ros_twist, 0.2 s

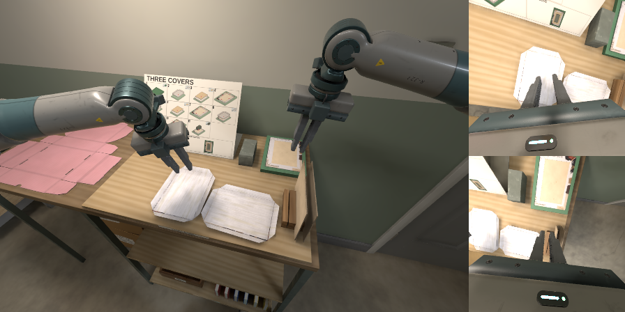R 568 -148 208, 12 7 -99, -16 -98 -9, 13. L 548 193 124, 27 -14 -95, 17 -97 19, 30. Base. Camera 140 6 535, 75 5 -66, 6 -100 0

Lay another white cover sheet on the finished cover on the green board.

right_twist: {linear: {x: -0.199, y: 0.023, z: 0.034}, angular: {x: -0.17, y: 0.24, z: -0.03}}
right_gripper: {position: 0.013}
left_twist: {linear: {x: -0.053, y: 0.213, z: -0.034}, angular: {x: 0.42, y: -0.18, z: -0.80}}
left_gripper: {position: 0.030}
cmd_vel: {linear: {x: 0.000, y: 0.000}, angular: {z: 0.00}}
